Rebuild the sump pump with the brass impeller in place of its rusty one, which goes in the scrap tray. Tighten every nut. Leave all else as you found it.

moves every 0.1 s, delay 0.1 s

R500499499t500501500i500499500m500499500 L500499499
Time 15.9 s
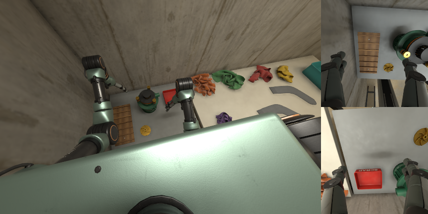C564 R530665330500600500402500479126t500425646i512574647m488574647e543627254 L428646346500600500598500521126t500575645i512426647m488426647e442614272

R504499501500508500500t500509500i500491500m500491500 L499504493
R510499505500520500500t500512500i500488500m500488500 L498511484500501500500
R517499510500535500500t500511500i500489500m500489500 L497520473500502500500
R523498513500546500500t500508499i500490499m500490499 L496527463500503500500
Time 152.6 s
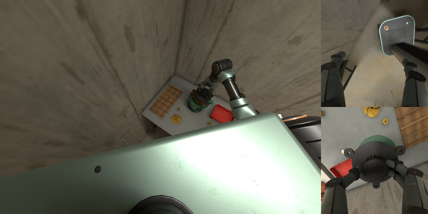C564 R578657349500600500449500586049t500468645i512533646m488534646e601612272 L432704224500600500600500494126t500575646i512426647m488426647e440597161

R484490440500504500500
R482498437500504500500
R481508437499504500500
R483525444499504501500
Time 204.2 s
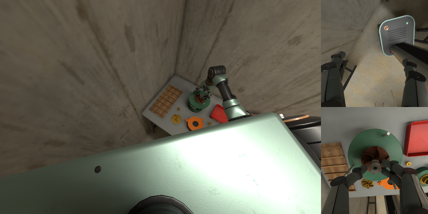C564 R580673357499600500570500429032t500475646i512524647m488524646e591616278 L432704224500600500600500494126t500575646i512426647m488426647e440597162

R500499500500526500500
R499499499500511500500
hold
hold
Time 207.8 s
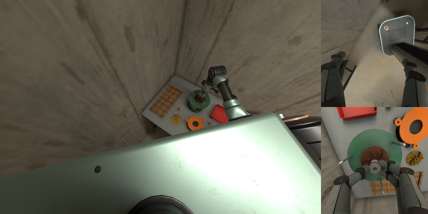C564 R580673357500600500449500414016t500482645i512517646m488515646e591616278 L432704224500600500600500494126t500575646i512426647m488426647e440597162

R499498499500457500500
R500498499500474500500
hold
hold
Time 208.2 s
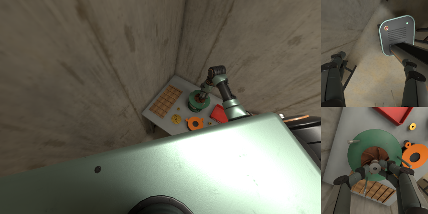C564 R580673357500600500498500400017t500482645i512517646m488515646e591616278 L432704224500600500600500494126t500575646i512426647m488426647e440597162

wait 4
R501497499
hold
Ri500492497m500491497
Rt500513495i500490496m500490496
Rt500512496i500491497
R501498499501502500500t500505499i500496499m500496499
R501498499501505500500t500499500i500501500m500501500
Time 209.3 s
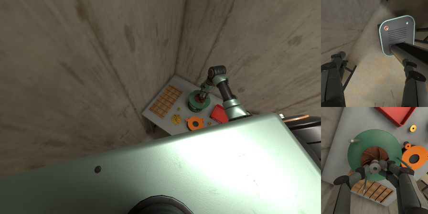C564 R580673357500600500498500400017t500482645i512517646m488515646e591616278 L432704224500600500600500494126t500575646i512426647m488426647e440597162

R501498499500515500500t500498500i500502500m500502500
R501498499500527500500t500497500i500503500m500503500
R501498499500542500500t500496500i500504500m500504500
R500499499500553500500t500495500i500505500m500506500
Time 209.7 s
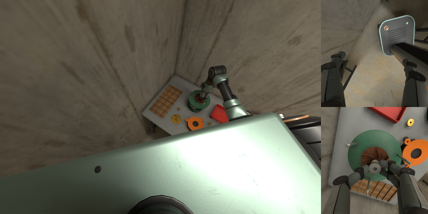C564 R581672357500600500471500404023t500479646i512520647m488519647e592616278 L432704224500600500600500494126t500575646i512426647m488426647e440597162

R500499499500558500500t500497500
R500500499500561500500
R500499499500560500500
R500499498500561500500
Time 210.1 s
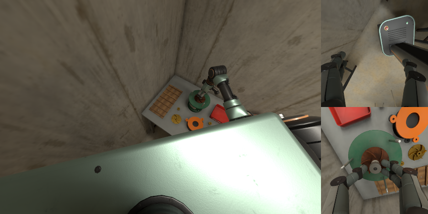C564 R581672357500600501410500456031t500475646i512524647m488524647e592616278 L432704224500600500600500494126t500575646i512426647m488426647e440597162

R499499498500560500500
R499499498500560500500
R499499499500560500500
R499499499500561500500
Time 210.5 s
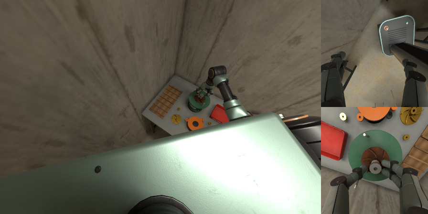C564 R581672356500600500404500528032t500475646i512524647m488524647e592616278 L432704224500600500600500494126t500575646i512426647m488426647e440597162

R499499499500561500500
R499499499500559500500
R499499499500559500500
R499500499500560500500
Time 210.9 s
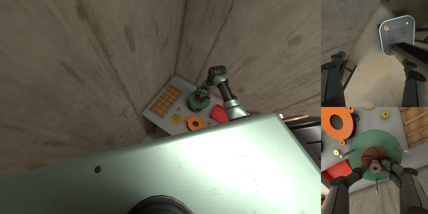C564 R581672356500600500468500595032t500475646i512524647m488524647e591616278 L432704224500600500600500494126t500575646i512426647m488426647e440597162

R499499499500560500500
R499499499500560500500
R499499500500560500500
R499499500500560500500
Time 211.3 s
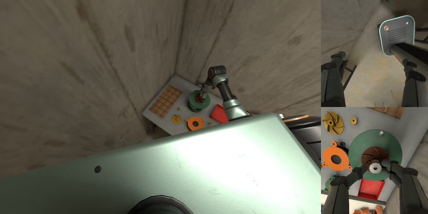C564 R580672356500600499541500591032t500475646i512524647m488524647e591616278 L432704224500600500600500494126t500575646i512426647m488426647e440597162

R499499500500560500500
R499499500500560500500
R500499500500560499500
R500499500500562499500
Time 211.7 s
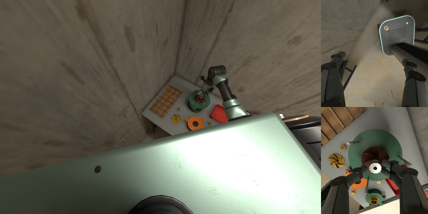C564 R580672356499600499595501531032t500475646i512524647m488524647e591616278 L432704224500600500600500494126t500575646i512426647m488426647e440597162

R500499500500560500500
R500499500501560500500
R500499500500561500500
R500499500500555500500
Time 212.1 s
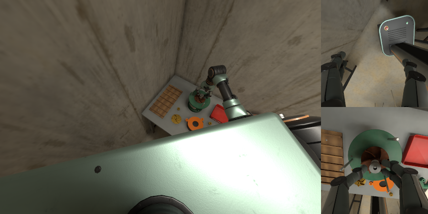C564 R580672357499600500586500449032t500475646i512524647m488524647e591616278 L432704224500600500600500494126t500575646i512426647m488426647e440597162

R500499500500545500500
R500499500500529499500
R500499499500514500500
R500499499500504500500
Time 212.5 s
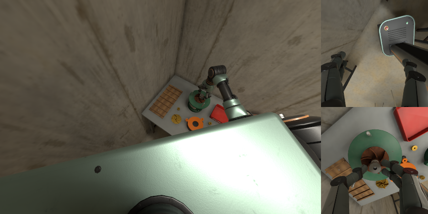C564 R580672357500600500537500407032t500475646i512524647m488524647e591616278 L432704224500600500600500494126t500575646i512426647m488426647e440597162

hold
Rt500501500i500499500m500498500
R500499500500499500500t500510500i500491500m500490500
R499499500500498500500t500503499i500498499m500497499
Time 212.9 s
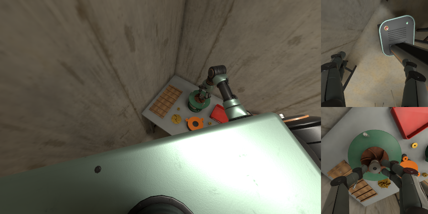C564 R580672357500600500536500407031t500476646i512524647m488523647e591616278 L432704224500600500600500494126t500575646i512426647m488426647e440597162

R499499499500496500500t500509497i500493498m500493498
R499500499500494500500t500500499i500495500m500499500
R500499499500485500500t500499500i500497500m500501500
R500499499500474500500t500503500i500499500m500498500
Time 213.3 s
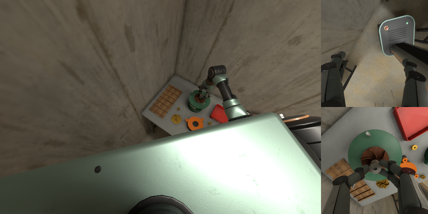C564 R580672357499600500546500411022t500479645i512518647m488519647e591616278 L432704224500600500600500494126t500575646i512426647m488426647e440597162

R499499499500461500500t500511497i500494498m500493498
R499499499500451500500t500513496i500493497m500491497
R499499498500443500500t500507497i500496498m500495498
R499499498500441500500t500507497i500495498m500494498
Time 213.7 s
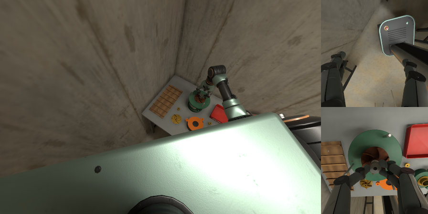C564 R580672357500600499590500457018t500482645i512517646m488517646e591616278 L432704224500600500600500494126t500575646i512426647m488426647e440597162

R500499498500439500500t500509497i500494498m500493498
R500499498500439501500t500509497
R500499498500439501500t500510497i500493498m500492498
R500499498500439500500t500511496
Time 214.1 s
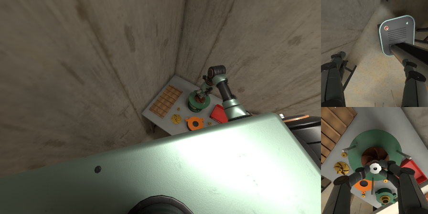C564 R580672356500600499596501529018t500482645i512517646m488517646e591616278 L432704224500600500600500494126t500575646i512426647m488426647e440597162

R501499498500439500500
R501499498500441500500i500492498m500491497
R501499499500441500500t500511496i500491497
R501499499500440500500t500512496m500490497
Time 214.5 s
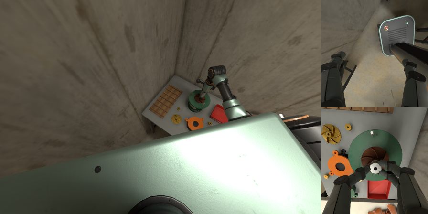C564 R580672356501600499531500595017t500483645i512517646m488517646e591616278 L432704224500600500600500494126t500575646i512426647m488426647e440597162

R501499499500440500500t500512495i500491497
R501499499500439500500t500513495
R501499499500440500500t500514494i500490496m500489496
R501499500500440500500i500489496m500488495
